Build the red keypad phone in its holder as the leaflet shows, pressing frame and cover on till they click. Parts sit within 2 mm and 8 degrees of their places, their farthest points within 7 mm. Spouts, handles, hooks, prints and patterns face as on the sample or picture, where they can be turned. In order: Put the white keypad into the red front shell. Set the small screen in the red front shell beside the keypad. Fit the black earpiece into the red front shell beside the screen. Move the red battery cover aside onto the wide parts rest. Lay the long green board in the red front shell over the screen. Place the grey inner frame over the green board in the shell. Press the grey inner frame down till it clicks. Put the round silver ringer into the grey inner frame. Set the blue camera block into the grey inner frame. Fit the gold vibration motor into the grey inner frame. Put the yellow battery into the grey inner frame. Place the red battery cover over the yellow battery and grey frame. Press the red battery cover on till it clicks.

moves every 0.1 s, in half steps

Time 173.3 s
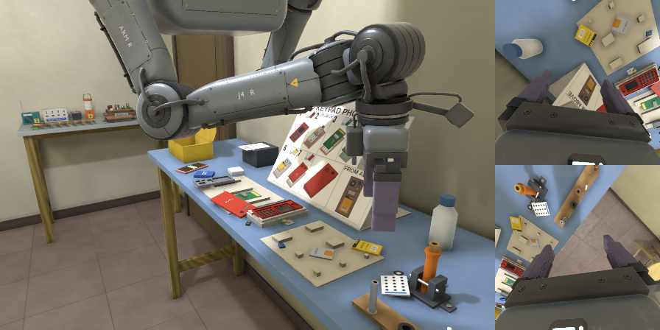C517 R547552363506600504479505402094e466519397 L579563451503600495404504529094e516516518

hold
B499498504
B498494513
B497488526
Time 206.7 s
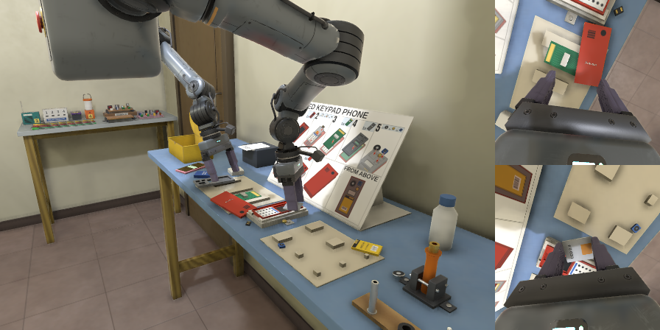C517 R532597469516598492457499410052e539497410 L480590511531594486428513432080e417481568

R491500530500534500500e484486547
R489500531500536500500e481488546
R491500530500536500500e480492540
R492502527500536500500e479494538
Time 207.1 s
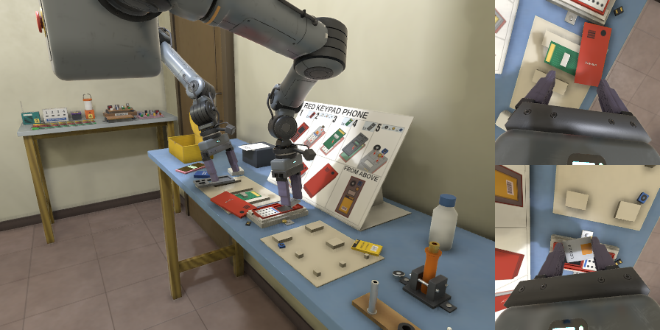C517 R530597475513598488434499425052e535494420 L480590511531594486428513432080e417481568

R491506525500534500500e479492538
R491510525502532499500e478500532
R492514524502528499500
R492520523500524500500
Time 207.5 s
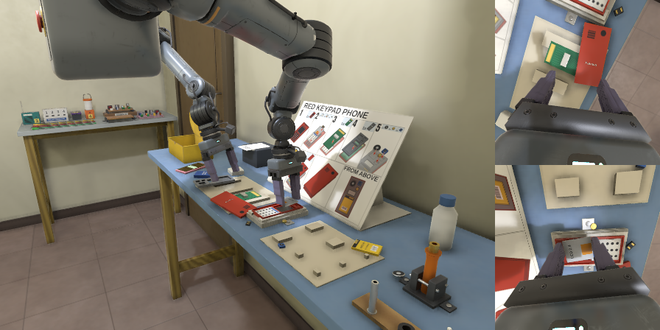C517 R528600481510598486418500442052e530495427 L480590511531594486428513432080e417480568

R492522520500522500500
R494518514500514500500
R497512508500508500500
R501506502
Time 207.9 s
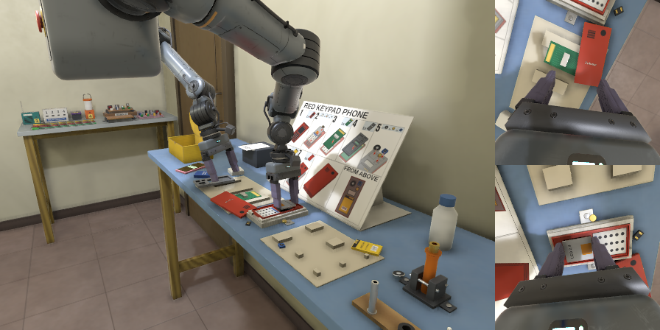C517 R527604483508598485413500451052e524498431 L480590511531594486428513432080e417480568

hold
hold
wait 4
R498506501500502500500
R496512502
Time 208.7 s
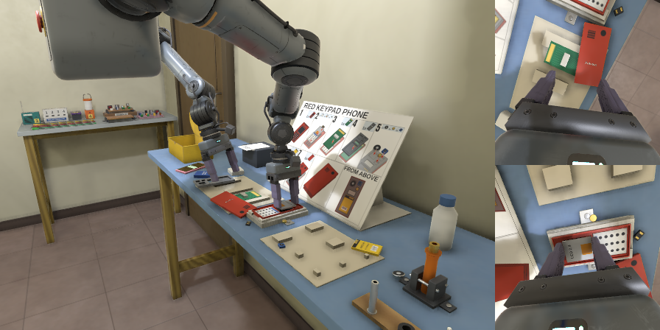C517 R527604483508598485413500451052e524499431 L480590511531594486428513432080e417480568

R496514502500502500500
R500510500
R502506499
hold
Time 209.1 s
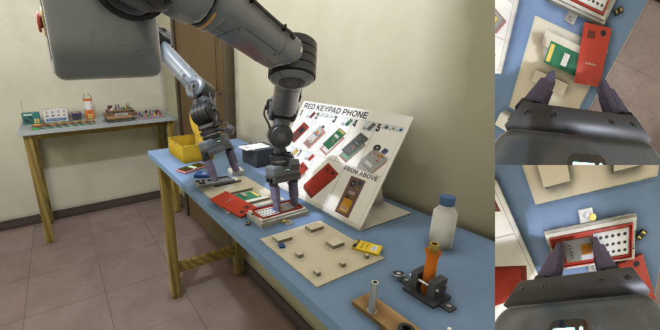C517 R527606483508598485412500452052e523500432 L480590511531594486428513432080e417480568

hold
R500500500
hold
hold
hold
R500500500500500500510
R500500500500500500507
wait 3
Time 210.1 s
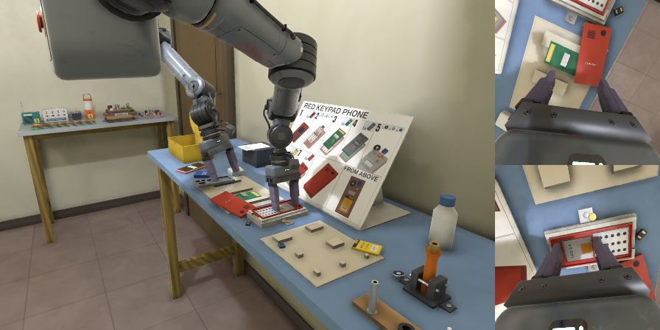C517 R527606483508598485412500452059e523500432 L480590511531594486428513432080e417480568

hold
R500496500
R499488498
R494478497503496501500
R482474491506488503500
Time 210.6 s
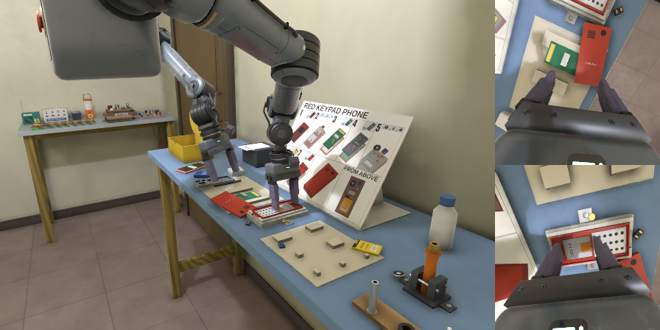C517 R526603483508599486413500451059e525498430 L480590512531594486428513432080e417480568

R468474487510478506470
R457480482512472510500
R454486481513470511500
R459492483513468511500
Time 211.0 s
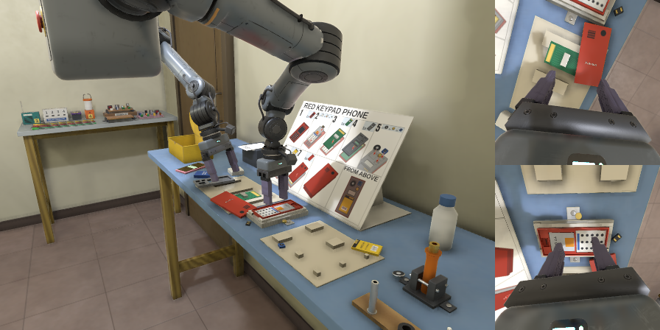C517 R517599480504600495424500435045e534496421 L480590511531594486428513432080e417480568

R467498488511468512500
R467500488511470512500
R466500486509470513500
R464500483509468513500
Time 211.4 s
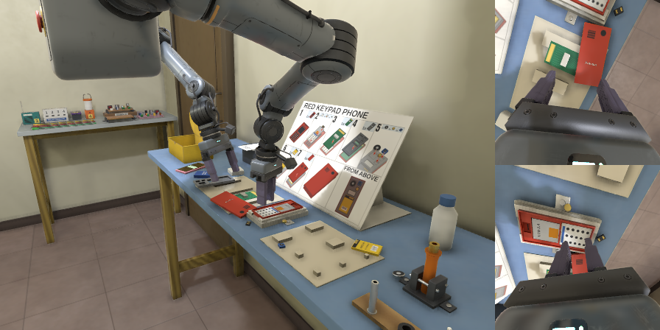C517 R510598477495600503442500418029e538496413 L480590511531594486428513432080e417480568

R462500484509468513500e512496476
R462502484507470514500
R467504488506472515500
R473508487505474513500
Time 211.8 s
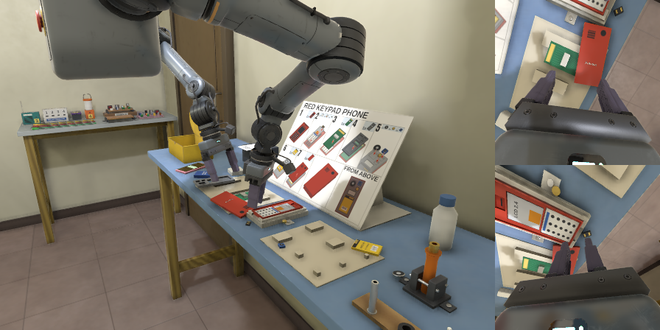C517 R502599473483598507463500407029e539496409 L480590511531594486428513432080e417480568

R476512488504478512500
R473522487502484508500
R473528487501490506500
R479526491502494504500
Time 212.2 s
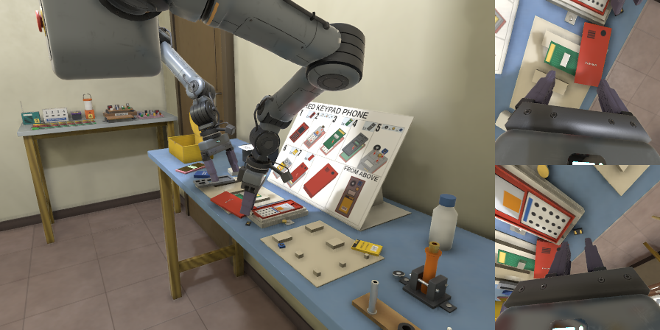C517 R496603470476597506475499403029e539499407 L480590511531594486428513432080e417480568

R491518496501496502500
hold
hold
hold
R500500500
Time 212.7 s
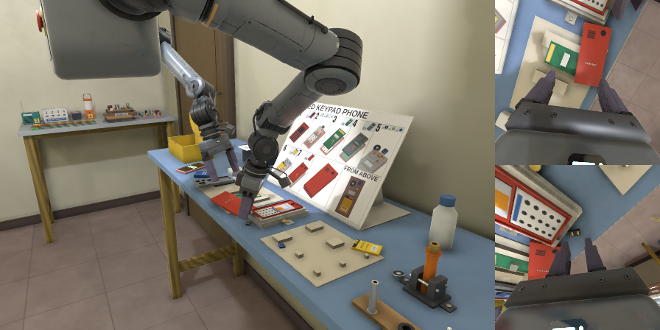C517 R495606470475597506477500403029e538501407 L480590511531594486428513432080e417480568

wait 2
R500506500
R499512498
R497518499
R497522499
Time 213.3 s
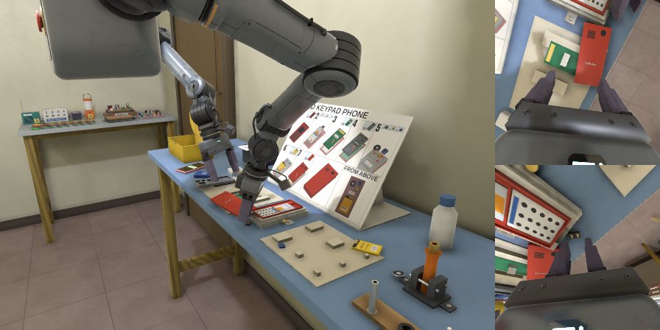C517 R495608470475597506477500403029e537502408 L480590511531594486428513432080e417480568

R497518499
R500512500
R500506500502500499500
hold
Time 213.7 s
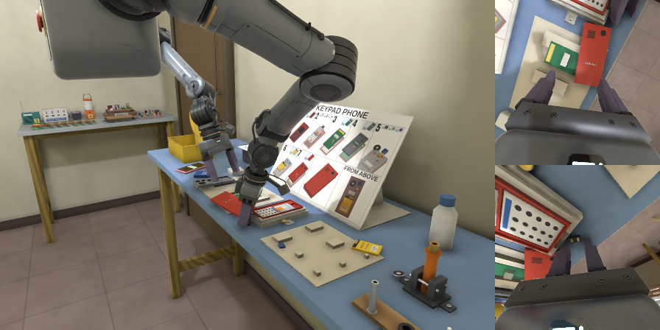C517 R494611470475597506477500403029e536504408 L480590511531594486428513432080e417480568

hold
hold
R500500500500500500484
hold
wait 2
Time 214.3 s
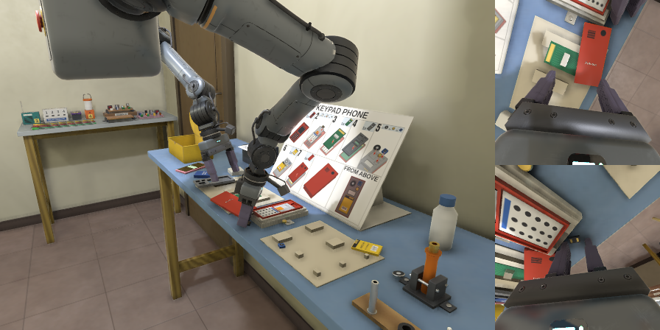C517 R494611469475597506477500403027e536504408 L480590511531594486428513432080e417480568

hold
hold
hold
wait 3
R501488502
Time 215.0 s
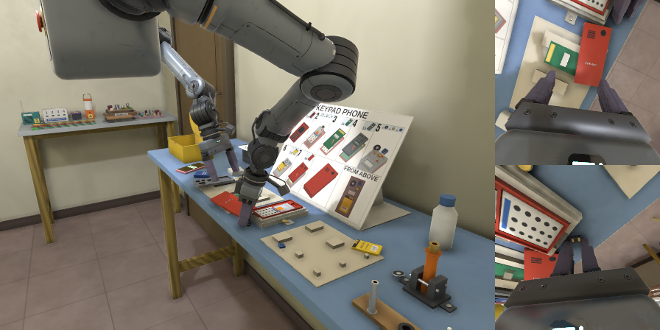C517 R494611469475597506477500403019e536504408 L480590511531594486428513432080e417480568

R504474503500498500500
R515458508500492500500
R528450515498484501500e515456515
R546452523498476501500e509454529
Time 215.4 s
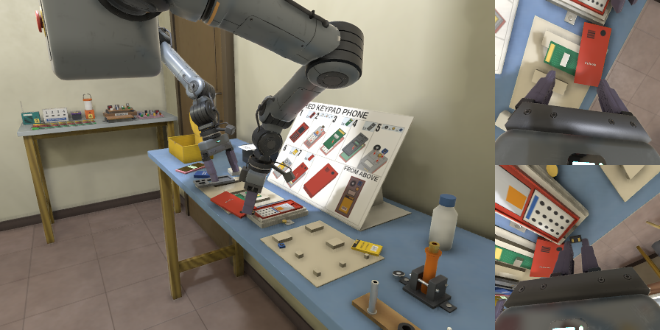C517 R499601472474597504486500401019e539498409 L480590511531594486428513432080e417480568

R556464529500470500500e503456535
R558478528500466500500
R555490527500464500500
R555496527500462500500
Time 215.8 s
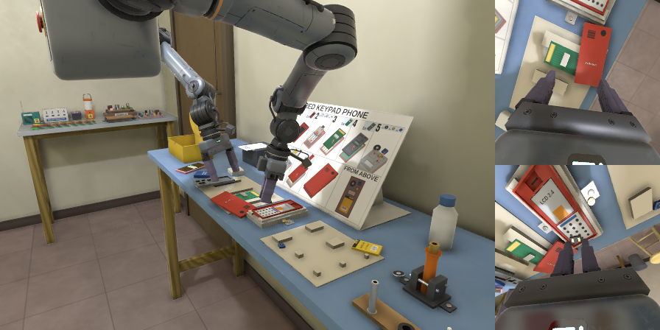C517 R511597478474596497512500401019e538490417 L480590511531594486428513432080e417481568

R558500528500462500500
R558502528500464500500
R555504527499468498500
R543506522499472498500
